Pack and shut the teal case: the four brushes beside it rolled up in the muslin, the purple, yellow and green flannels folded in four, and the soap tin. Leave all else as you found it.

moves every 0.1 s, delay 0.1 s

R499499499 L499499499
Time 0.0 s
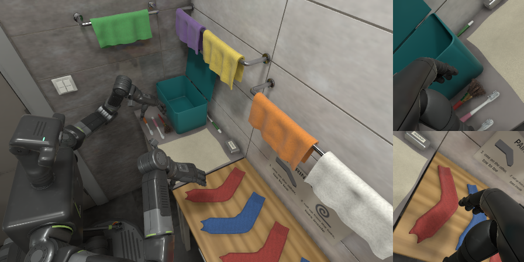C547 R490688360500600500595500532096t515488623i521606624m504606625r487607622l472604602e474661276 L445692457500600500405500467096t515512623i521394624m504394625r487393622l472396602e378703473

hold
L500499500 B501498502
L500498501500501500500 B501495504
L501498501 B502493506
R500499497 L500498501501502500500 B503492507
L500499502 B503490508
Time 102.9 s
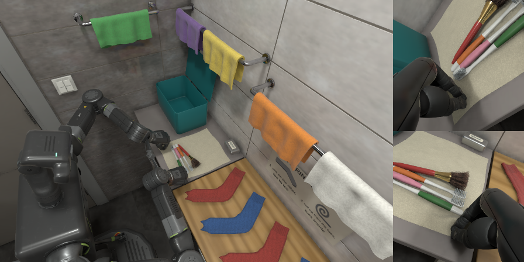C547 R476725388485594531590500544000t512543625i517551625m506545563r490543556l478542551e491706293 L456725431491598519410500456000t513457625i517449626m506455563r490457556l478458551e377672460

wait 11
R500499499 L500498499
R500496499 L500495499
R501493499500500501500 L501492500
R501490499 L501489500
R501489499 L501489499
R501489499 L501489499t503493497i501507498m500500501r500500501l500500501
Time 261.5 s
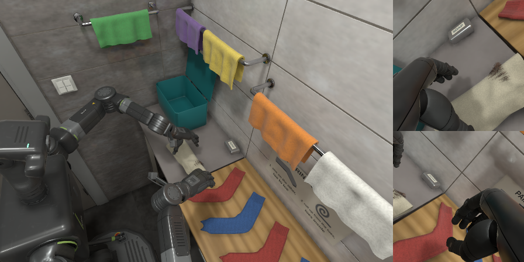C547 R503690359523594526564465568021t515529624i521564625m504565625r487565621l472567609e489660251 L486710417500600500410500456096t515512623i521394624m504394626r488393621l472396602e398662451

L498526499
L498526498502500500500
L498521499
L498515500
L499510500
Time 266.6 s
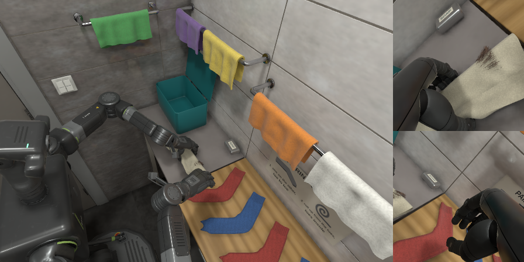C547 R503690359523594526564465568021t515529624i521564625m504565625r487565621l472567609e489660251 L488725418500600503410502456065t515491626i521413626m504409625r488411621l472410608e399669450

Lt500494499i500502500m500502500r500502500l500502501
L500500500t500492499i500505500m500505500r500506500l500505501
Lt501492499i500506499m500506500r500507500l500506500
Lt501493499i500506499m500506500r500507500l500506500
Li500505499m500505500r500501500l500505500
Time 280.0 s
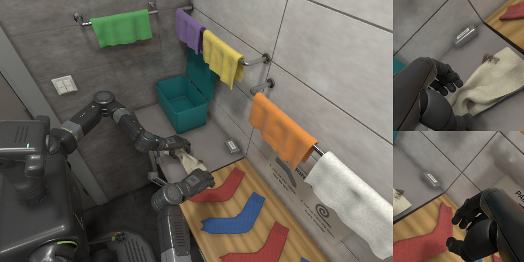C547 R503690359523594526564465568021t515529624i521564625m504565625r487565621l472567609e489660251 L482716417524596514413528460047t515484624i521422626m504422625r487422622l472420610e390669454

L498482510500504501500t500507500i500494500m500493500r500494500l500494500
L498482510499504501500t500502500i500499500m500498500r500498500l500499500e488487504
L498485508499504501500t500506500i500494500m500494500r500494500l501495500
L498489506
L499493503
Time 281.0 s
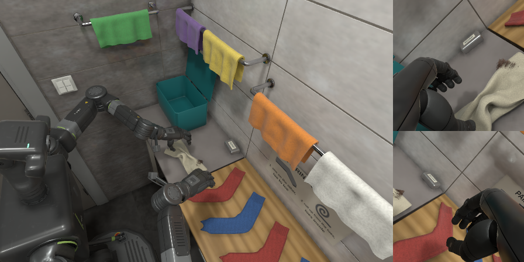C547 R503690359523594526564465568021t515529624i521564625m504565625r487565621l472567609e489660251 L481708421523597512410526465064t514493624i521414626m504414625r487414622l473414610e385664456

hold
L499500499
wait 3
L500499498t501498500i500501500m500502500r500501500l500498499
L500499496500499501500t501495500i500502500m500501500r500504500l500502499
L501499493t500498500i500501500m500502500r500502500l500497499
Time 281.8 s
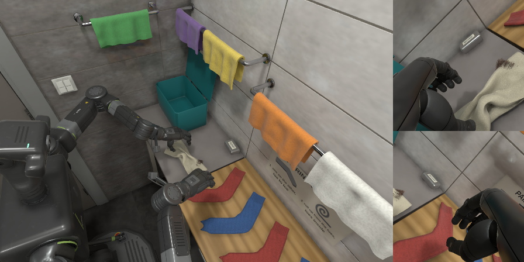C547 R503690359523594526564465568021t515529624i521564625m504565625r487565621l472567609e489660251 L481709421522597512410525465061t515491624i521415626m504415625r487415622l473414610e385664456

L502498491500498501500t500498500i500501500r500505500l499503499
L502499491500497502500t500492500i500504500m500503500l500503499
L502499491500497502500t500496500m500505500r500504500l500504500
L502499491500497502500t500496500i500505500m500505500r500504500l500504500
L501500491499497502500t500496500i500505500m500505500r500505500l500505500
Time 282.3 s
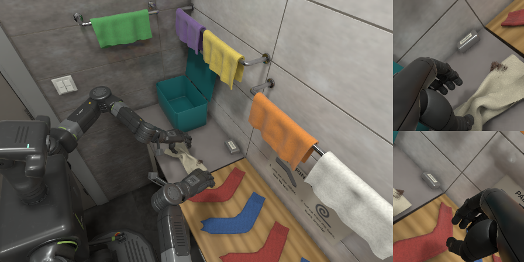C547 R503690359523594526564465568021t515529624i521564625m504565625r487565621l472567609e489660251 L482709416519597512411522461050t515485625i521420626m504420625r487421622l473418609e391664454

L501502492499497501500i500505500m500505500
L501505493500498501500t500496500i500505500m500505500r500504500l500504500
L502511494t500499500i500502500m500501500
L501515495t500493499i500504499m500502500r500503500l500503500
L500515496t500499500i500503500m500502500
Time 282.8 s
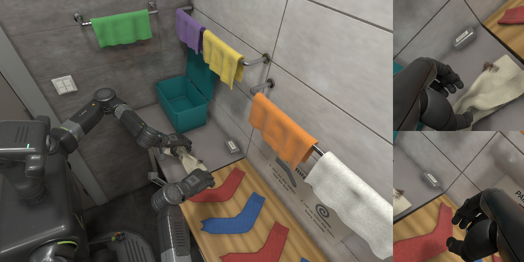C547 R503690359523594526564465568021t515529624i521564625m504565625r487565621l472567609e489660251 L483713413517598512412521458039t515479624i521426625m504425625r487427622l473425609e396666452

L500512497t500496500i500503500m500502500l500501500
L500506499t500490498i500506499m500504499
Lt500501500i500499500m500501500
Li500498500
hold
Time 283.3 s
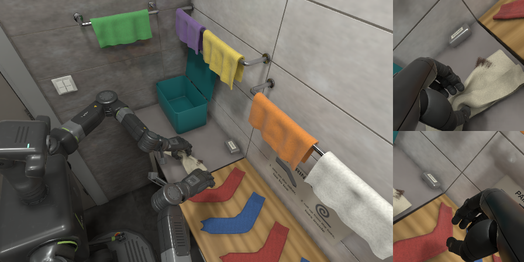C547 R503690359523594526564465568021t515529624i521564625m504565625r487565621l472567609e489660251 L483717413517598512412521458033t515476624i521429625m504428625r487428622l472426609e396668452

L499499499
hold
Lt500499500r500501500
Lt500498500r500504500l500504500
Lt500493499i500503500m500502500r500505500l500505500
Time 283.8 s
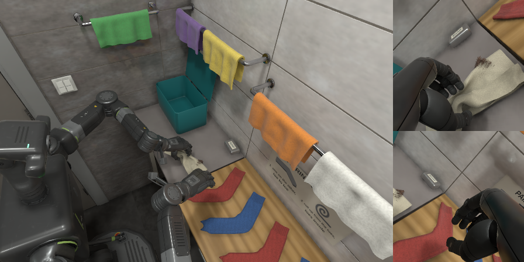C547 R503690359523594526564465568021t515529624i521564625m504565625r487565621l472567609e489660251 L483717412517598512412521458035t515478624i521428625m504428625r487429622l472426609e396668452

L500499500t500498500i500502500m500503500r500503500l500502500
Lt500496500i500505500m500505500r500503500l500504500
L500499501i500509500m500505500r500506500l500505500
L500499501500499500500t500496500i500505500m500505500l500506500e500496500
Lt500492500i500507500m500509500r500506500l500505500
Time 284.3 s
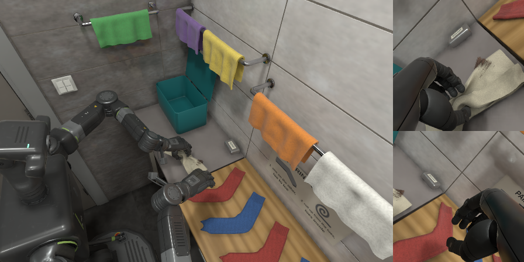C547 R503690359523594526564465568021t515529624i521564625m504565625r487565621l472567609e489660251 L484717413517598512412521458022t515472624i521436625m504434625r487437622l472434609e396668452

Lm500505500r500506500l500505500
Lt500497500i500505500m500505500r500506500l500505500
L500499500t500497500i500505500m500505500r500506499l500505500
Lt500497500i500505500m500505500r500506499l500506500
Lt500496500i500505500m500505500r500506500l500506500
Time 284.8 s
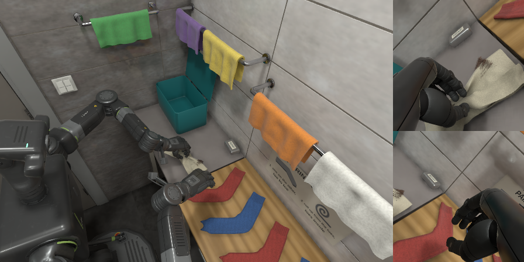C547 R503690359523594526564465568021t515529624i521564625m504565625r487565621l472567609e489660251 L484717413517598512412521457006t515465624i521443626m504443625r487446621l472442609e397667452

Lt500496500i500505500m500505500r500505500l501506500
Lt499496500i500505500m500506500r500505500l501506500
Lt499496500i500506499m500506500l501505500
Lt500496500i500506499m500506500
Lt500495500
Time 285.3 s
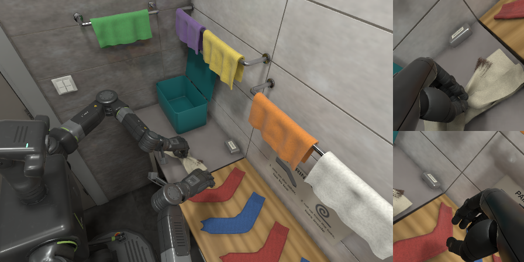C547 R503690359523594526564465568021t515529624i521564625m504565625r487565621l472567609e489660251 L484717413517598512412521457000t515460625i521450626m504451626r487453622l473451610e397667452

Lt500494500
Lt500492499
Lt501492497i499505498m501502498
Lt502484494i499509497m501504497
Lt503475490i498512494m501506496
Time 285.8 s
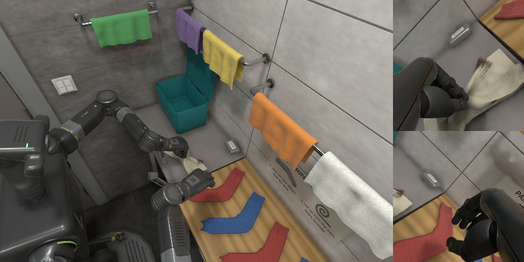C547 R503690359523594526564465568021t515529624i521564625m504565625r487565621l472567609e489660251 L484717413517598512412521457000t514459625i521452625m504453625r487453622l473451609e397667452

L501496501i498512495
L502493502
L504490503
L505488504i502515494
L507487505
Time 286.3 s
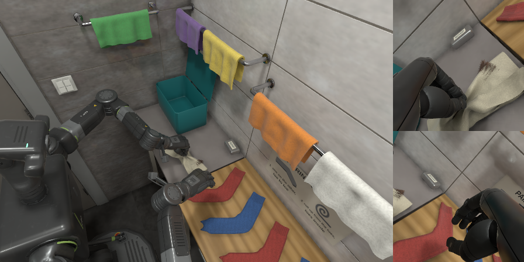C547 R503690359523594526564465568021t515529624i521564625m504565625r487565621l472567609e489660251 L486714414517598512412521457000t513457625i517450625m504452626r487453622l473451609e397666452

L507487506499500500500
L508489506499500501500
L509491507498500502500
L510491507498500503500t502499500i503500500m500497500r500496500l500496500
L510491507499500503500t502500499i504500500
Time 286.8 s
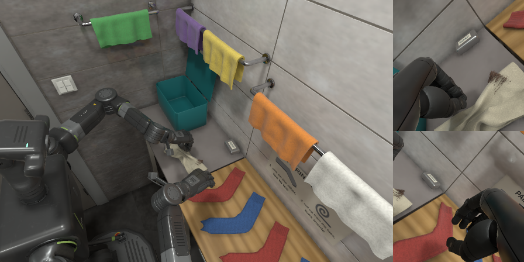C547 R503690359523594526564465568021t515529624i521564625m504565625r487565621l472567609e489660251 L490709418514599510411517457000t513458625i518449626m504452626r487452621l473450609e398663451

L508492505499500503500i503500500
L505495504t501498499
L502497502t501496498i500503499m500501499
Lt501495499
hold
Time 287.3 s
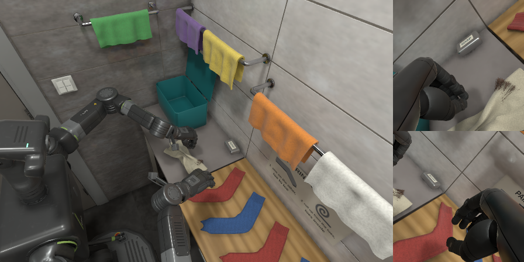C547 R503690359523594526564465568021t515529624i521564625m504565625r487565621l472567609e489660251 L493707419511599509411514457000t514457625i522448626m504450625r487449622l473447609e400662450

Lt501495499
Lt501496499
hold
hold
hold
hold
hold
hold
Lt500497499
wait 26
L494499501499498501500
L487500503499497502500t501497499i499502499
L478500506499495502500t501502499i500498499m500497500r500497500l499496500e489496505
L472501508499493503500t501503500i500498500l500497500
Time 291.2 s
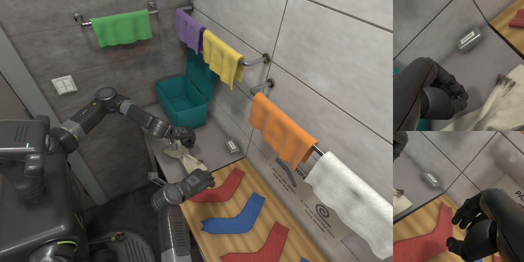C547 R503690359523594526564465568021t515529624i521564625m504565625r487565621l472567609e489660251 L488708421509599509413512453000t514458624i521448626m504449625r487448622l473446609e397662451

L470501508498493503500t500508500i500493500m500492500r500492500l500495499
L470502508498493503500t500504500i500497500m500496500r500497500l500497500
L470505508498492503500t500506500i499494500m500493500r500493500l500493500
L471509506498492504500t500502500i500498500m500497500r500498500l500496500
L473513505497492504500t500506500i500494500m500494500r500494500l500494500
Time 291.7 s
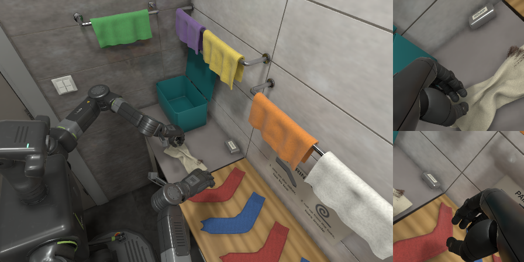C547 R503690359523594526564465568021t515529624i521564625m504565625r487565621l472567609e489660251 L474710425503600506419506441010t515465624i521441626m504441625r487440621l473438609e388662455

L474514504497493504500t500502500i500498500m500498500r500498500l500497500
L479512504498494503500t500504500i500496500m500496500r500496500l500496500
L484508502499496503500
L491504501
L496501500500499501500
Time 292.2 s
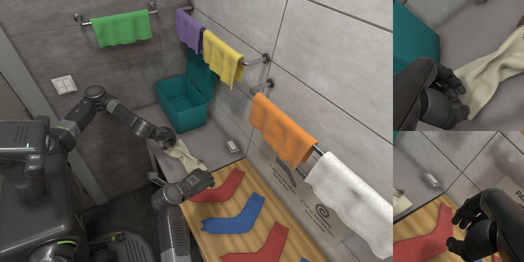C547 R503690359523594526564465568021t515529624i521564625m504565625r487565621l472567609e489660251 L464716426497600503425500434019t514470624i521436625m504436625r487436621l472434609e383665457

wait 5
L500498499
hold
L500498500
hold
hold
hold
L500507498e501500500
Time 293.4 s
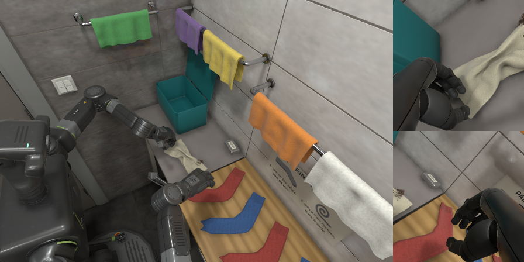C547 R503690359523594526564465568021t515529624i521564625m504565625r487565621l472567609e489660251 L464716427497600503425500434019t514470624i521436625m504436625r487435622l472434609e383664457

L501516498500500499500e503504499
L502521498
L501519498
L500512498
hold
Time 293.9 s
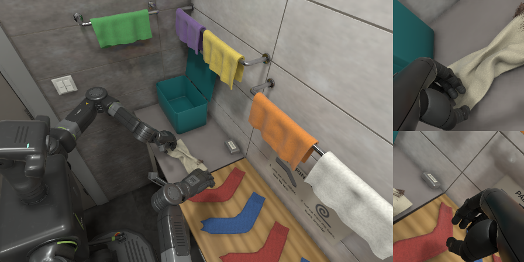C547 R503690359523594526564465568021t515529624i521564625m504565625r487565621l472567609e489660251 L465724426498600503425500434019t514470624i521436625m504436625r487435622l472434609e384667456

hold
hold
hold
hold
L499500499
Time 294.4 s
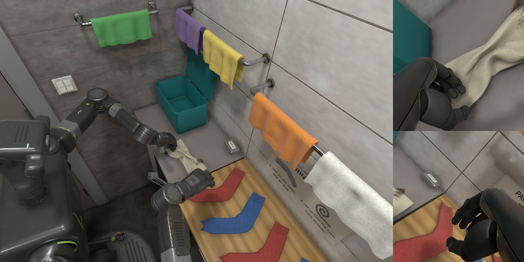C547 R503690359523594526564465568021t515529624i521564625m504565625r487565621l472567609e489660251 L465724426498600503425500434019t514470624i521436625m504436625r487435622l472434609e384668456

L499501499
L499502500
hold
L499501500
L499502499
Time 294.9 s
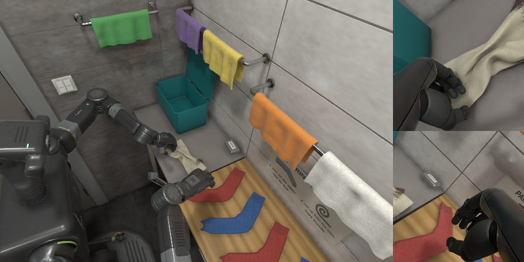C547 R503690359523594526564465568021t515529624i521564625m504565625r487565621l472567609e489660251 L465725426498600503425500434019t514470624i521437625m504436625r487435622l472434609e384668456

Li500499500
hold
Lt501501500
hold
Li500499501
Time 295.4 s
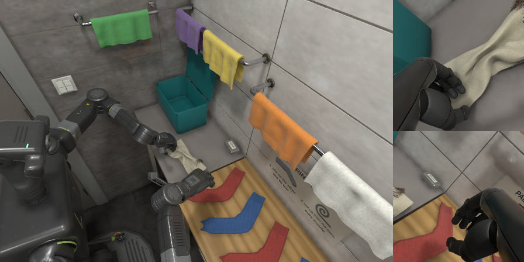C547 R503690359523594526564465568021t515529624i521564625m504565625r487565621l472567609e489660251 L465725426498600503425501434019t514470624i521436625m504436625r487435622l472434609e384668456

Lt501501501
Li500498501
hold
L499502500t500499500i500499500
Lt500494500i500505500m500504501r500505500l500505500
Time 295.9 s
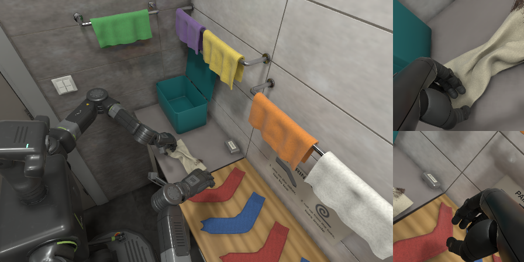C547 R503690359523594526564465568021t515529624i521564625m504565625r487565621l472567609e489660251 L465725426498600503425501434019t515470625i521437626m504436625r487435622l472434609e384668456

hold
L499501500t500493500i500506500m500505500r500505500l500505500
Lt500492499i500506499m500506499r500505500l500505500
Lt500492499i500506500m500506500r500505500l500505500
Lt500492499i500505500m500505500r500505500l500505500
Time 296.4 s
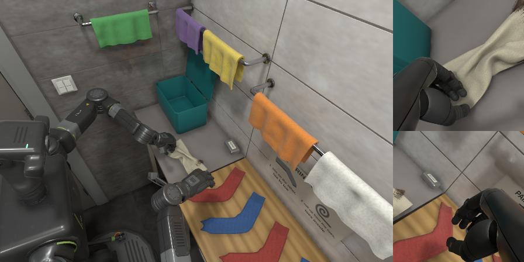C547 R503690359523594526564465568021t515529624i521564625m504565625r487565621l472567609e489660251 L465725426498600502425500434007t515465625i521444625m504443625r487443622l472441609e384668456

Lt500493499i500505500m500505500r500505500l500505500
Lt500494500i500506499m500506500r500505500l500505500
Lt500493500i500506499m500506500r500506500l501505500
Lt500497499m500506499r500505500l501505500
Lt501488496i499506498m501504498
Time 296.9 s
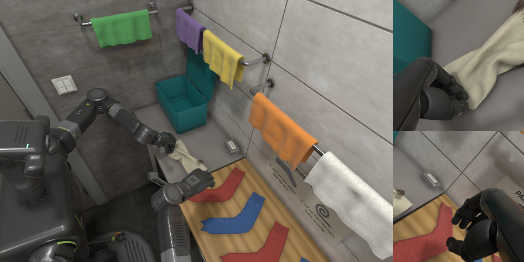C547 R503690359523594526564465568021t515529624i521564625m504565625r487565621l472567609e489660251 L465724426498600503425500434000t514461626i521450625m503448627r487451622l472449609e384668456

Lt502478492i499510496m501508496
Lt503472490i499511495m501509496
hold
hold
Li495508496
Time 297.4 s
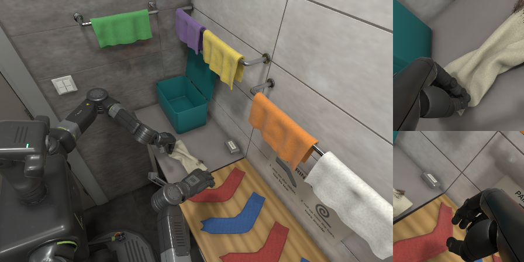C547 R503690359523594526564465568021t515529624i521564625m504565625r487565621l472567609e489660251 L465725426498600503425500434000t515457625i525455624m503449627r487453622l473451609e384668456

hold
hold
Li495510495
hold
Li497512495
hold
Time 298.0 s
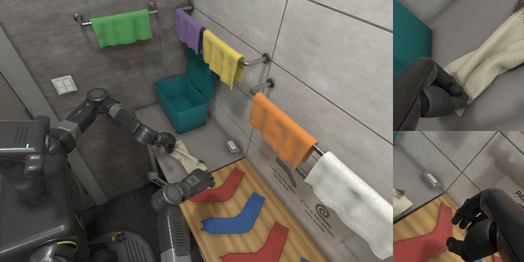C547 R503690359523594526564465568021t515529624i521564625m504565625r487565621l472567609e489660251 L465725426498600503425501434000t513457625i519450625m503449627r487453622l473451609e384668456

hold
hold
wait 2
L499500500
L499498500
L499495500
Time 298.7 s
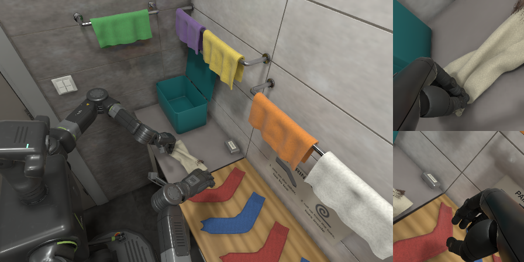C547 R503690359523594526564465568021t515529624i521564625m504565625r487565621l472567609e489660251 L465724426498600503425500434000t514457625i522453625m503449627r487453622l473451609e384668456

L500492500m502510495
L500490500
L500490500
L500491501
L500493500t502476490
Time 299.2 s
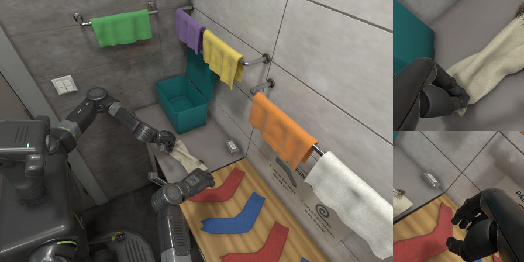C547 R503690359523594526564465568021t515529624i521564625m504565625r487565621l472567609e489660251 L465721426498600503425500434000t515457625i523452625m505448627r487453622l473451609e384666456

L500496500
hold
hold
hold
L501495501500501500500
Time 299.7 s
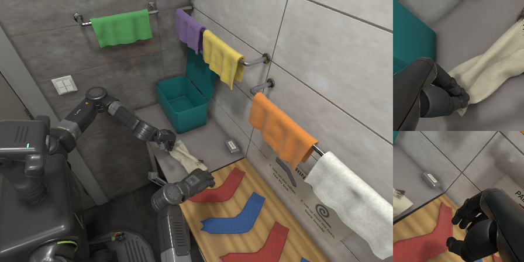C547 R503690359523594526564465568021t515529624i521564625m504565625r487565621l472567609e489660251 L466720426498600503425500434000t515457625i523452625m505448627r487453622l473451609e384666456

L503490502500503498500
L505485504499505496500
L506482505499507496500
L508480506499508495500
L509480506499508495500
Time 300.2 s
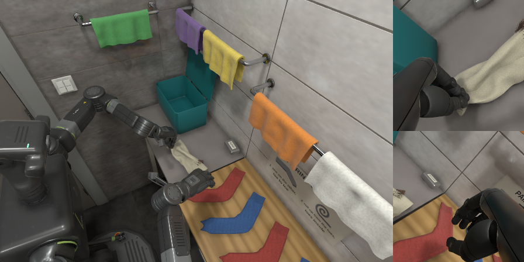C547 R503690359523594526564465568021t515529624i521564625m504565625r487565621l472567609e489660251 L468714428503600502420503440000t515457625i523452625m505448627r487453622l473451609e380664457

L510482507499509494500
L512483508499510494500
L513485509499511494500e489495502
L514486509498511494500e492496501
L511489508498509495500
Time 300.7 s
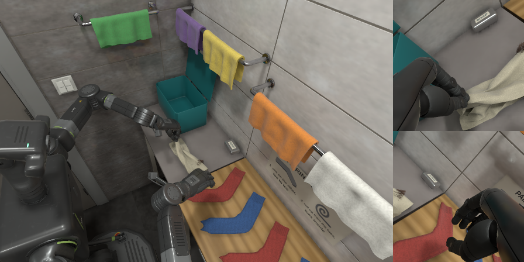C547 R503690359523594526564465568021t515529624i521564625m504565625r487565621l472567609e489660251 L475706432512599498411510455000t515457625i523452625m505448627r487453622l473451609e376663458

L508493505499507496500
L504496503
hold
L500498499
hold
